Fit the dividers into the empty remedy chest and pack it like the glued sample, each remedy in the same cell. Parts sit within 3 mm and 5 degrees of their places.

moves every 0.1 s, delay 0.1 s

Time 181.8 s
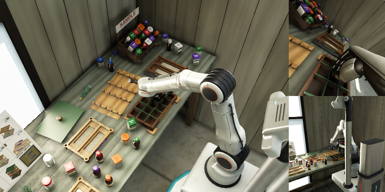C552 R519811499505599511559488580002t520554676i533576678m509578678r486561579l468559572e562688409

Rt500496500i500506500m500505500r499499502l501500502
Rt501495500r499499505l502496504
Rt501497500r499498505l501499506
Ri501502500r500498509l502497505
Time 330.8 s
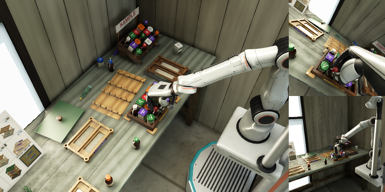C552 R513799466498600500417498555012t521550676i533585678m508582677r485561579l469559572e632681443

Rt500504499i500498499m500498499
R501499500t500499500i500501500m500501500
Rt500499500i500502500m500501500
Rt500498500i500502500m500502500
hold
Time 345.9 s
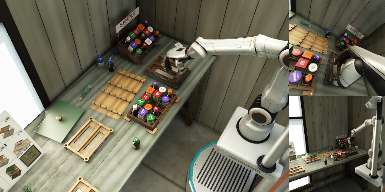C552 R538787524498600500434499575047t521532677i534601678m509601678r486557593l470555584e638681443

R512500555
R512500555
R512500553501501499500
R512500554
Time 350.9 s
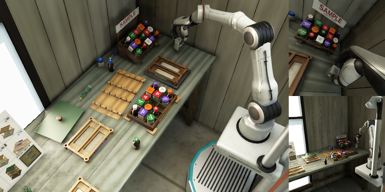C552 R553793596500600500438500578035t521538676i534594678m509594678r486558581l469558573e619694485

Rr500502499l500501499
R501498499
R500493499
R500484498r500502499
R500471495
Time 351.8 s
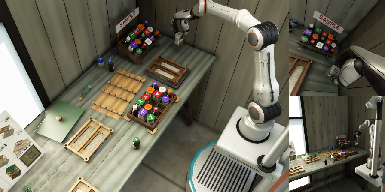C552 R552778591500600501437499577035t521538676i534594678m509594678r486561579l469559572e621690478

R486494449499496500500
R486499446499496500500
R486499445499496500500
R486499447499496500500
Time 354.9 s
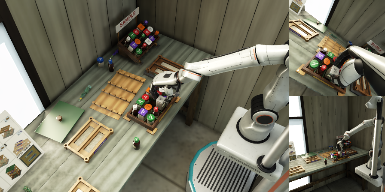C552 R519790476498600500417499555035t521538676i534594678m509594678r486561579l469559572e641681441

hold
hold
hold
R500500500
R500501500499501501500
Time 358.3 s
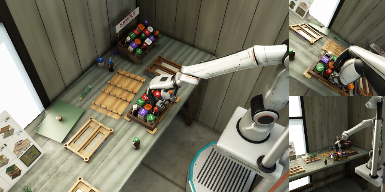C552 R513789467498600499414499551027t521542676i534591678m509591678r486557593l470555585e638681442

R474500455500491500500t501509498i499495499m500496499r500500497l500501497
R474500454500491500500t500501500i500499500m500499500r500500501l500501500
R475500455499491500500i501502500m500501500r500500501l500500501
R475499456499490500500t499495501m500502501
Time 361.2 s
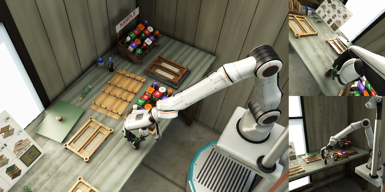C552 R487800422500600500402500522016t521547677i534585678m509584678r486557594l470556585e610686436

Ri499495500
Rt501507498i499498499m500496498r500500499l500500499
Rt501515496i499497498m500493497r500500496l501500496
Rt501513497i499499499m500495498
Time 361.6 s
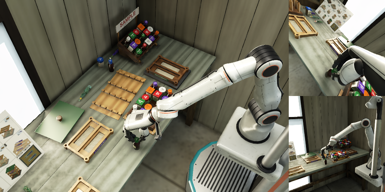C552 R487800422500600500402500522015t521546676i534583678m509582678r486557593l470556584e610686436

R501497500t501512497i499496499m499494498r500500496l501501496
R501492500t501512497r500500496l501501496
R501484500i499494498m499493497r500500496
R501476500t500511497r500501496l500501497
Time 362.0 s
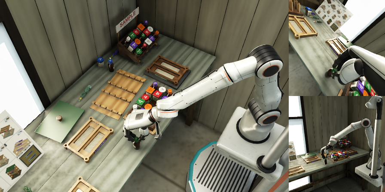C552 R487799422500600501402500522013t522548676i534584678m509582678r486557587l470557579e610686436

R501475501t500512497r500501496l500501497
R501481501t500514496i499494498m500492497r499501496l500501497
R501489500t501516495i499493497m500492496r499501496l500501497
R500495500t501516495i498492497l500501497
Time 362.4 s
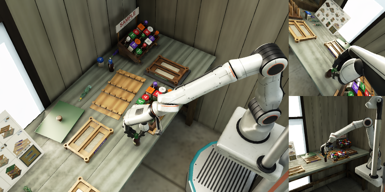C552 R487790422499600501402499522012t521549676i534584678m509581678r486558583l470558575e614684437

Rr500502498l500501498
R501499501
hold
R501495501r499502499
R501489501
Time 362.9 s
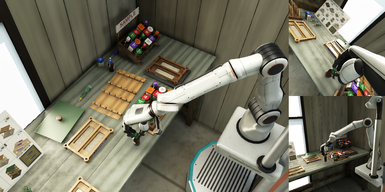C552 R487789422500600501402500522012t522549676i533584678m509581677r486560580l469559572e614684437

R503480505500499500500
R506470512500498500500
R509469523500496500500
R513477533500493500500
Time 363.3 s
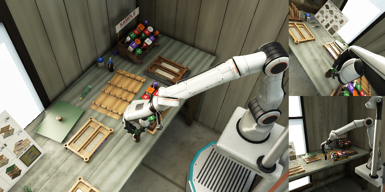C552 R488781424500600501402499520012t522549676i533584678m509581677r485561580l469559572e618683439

R514488539500492500500
R514495538499493500500
R513499536499494500500
R514499536500494500500
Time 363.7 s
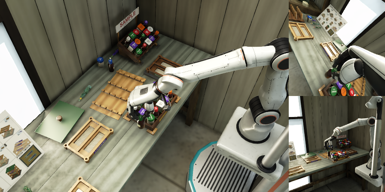C552 R493775440499600500400499510012t522549676i533584678m509581677r485561580l469559572e627682442

R514499535500494500500
R513499534500494500500
R513499534501494500500
R513499535501493500500
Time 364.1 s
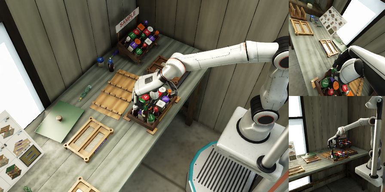C552 R499775455499600499400499500012t522549676i533584678m509581677r485561580l469559572e630681443

R514499536500493500500t500516495m500493497
R515500539500493500500
R514503539500493500500
R514509537500493500500
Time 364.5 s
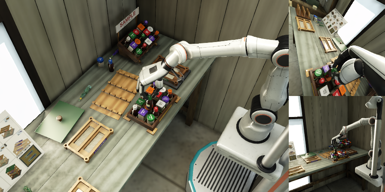C552 R505775471498600500401498489012t521549676i533584678m509581677r485561580l469559572e631681445

R511516529500494500500
R507522518
R504522508
R502518502
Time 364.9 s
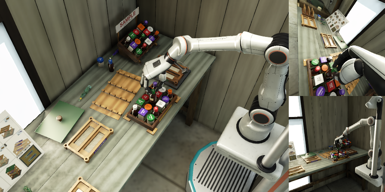C552 R509782484498600499402498481012t521549676i533584678m509581677r485561580l469559572e626682449

R501511500501499500500
hold
hold
hold
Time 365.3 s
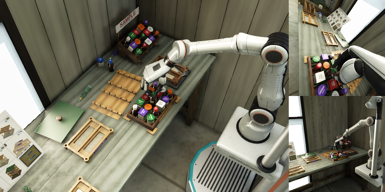C552 R509788484498600499402498480012t521549676i533584678m509581677r485561580l469559572e624682450

hold
R501503500
R501507500
R501513499
R501517499
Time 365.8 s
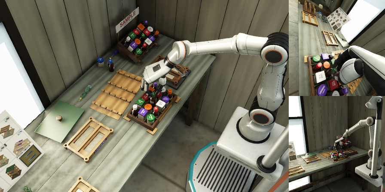C552 R509789484498600499402498480012t521549676i533584678m509581677r485561580l469559572e624682450

R501517500
R501514501
R501509500
R501505500t499515495
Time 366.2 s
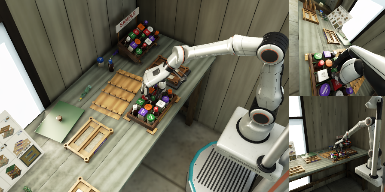C552 R509797484499600499402498480012t521549676i533584678m509581677r485561580l469559572e621683452

R501502500
R501500500499500501500t499512497i499494498m500495498
Rt500504499i500498499m500498499
Rt500499500i500501500m500501500
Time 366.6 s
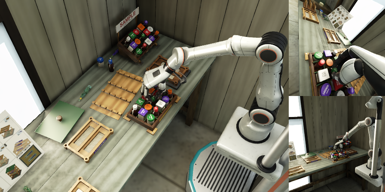C552 R509798484498600499402498480012t521549676i534584678m509581677r485561580l469559572e620683452

R501500500i500502500m500501500
Rt500498500i499502500m500502500
R501500500i500502500m500502500
Rm500502500
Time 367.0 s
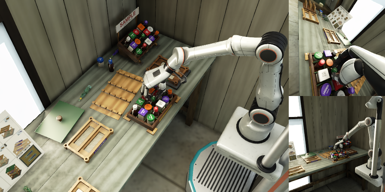C552 R509799484498600498402497480016t521547676i534586678m509582677r485561580l469559572e620683453

hold
Ri500499500
hold
Rr501500500l499500500
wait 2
R501494500
R501487500r499500500l501500500
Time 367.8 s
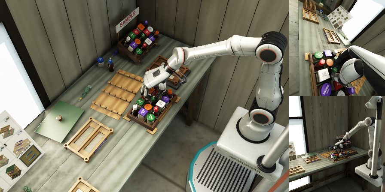C552 R509799484498600498402498480018t521546676i534586678m509584677r486561580l468559572e620683453

R503477501
R507472504m500502500r499499502l501500502
R518478509500500499500i500501500m500503500l502496504
R529487514r500497508l501497507
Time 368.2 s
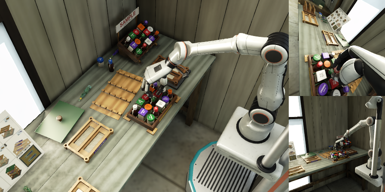C552 R511789485497600499402497480018t521546676i534586678m509585677r485560581l468559573e624682450

R537495519501500499500r500498505l502497506
R541499522501500498500l501500507
R536505519r500500503l501500505
R528511515501500498500
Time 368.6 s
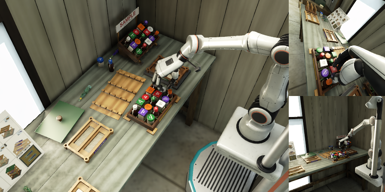C552 R527787494498600500402498481020t521546676i534587678m509587677r486558587l470555581e633681447

R516514508r500500503
R507513503500500498500i500501500r500500503l501500501
R502508501r500500503
Rr500500503
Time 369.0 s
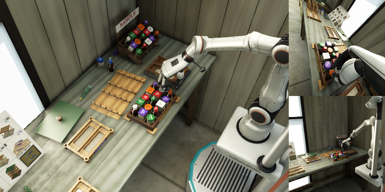C552 R533792497500600500402500481020t521546676i534587678m509587677r486558591l470555584e633681447

Rr500499502
hold
R501500500
R501503500
R500506500
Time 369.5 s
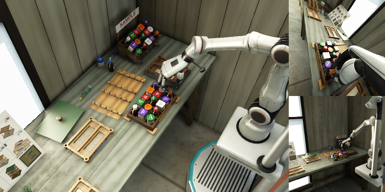C552 R533793497500600500402500481020t521546676i534588678m509587677r486557594l470555584e633681447

R500510500
R501513500
R501512500
R500508500
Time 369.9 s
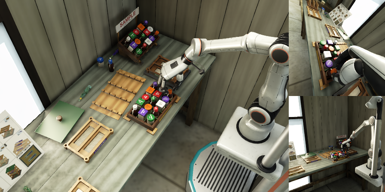C552 R533797497501600500402501480020t521546676i534588678m509587677r486557594l470555584e631681449

hold
hold
R501499500
Rt501504500i500496500m500496500
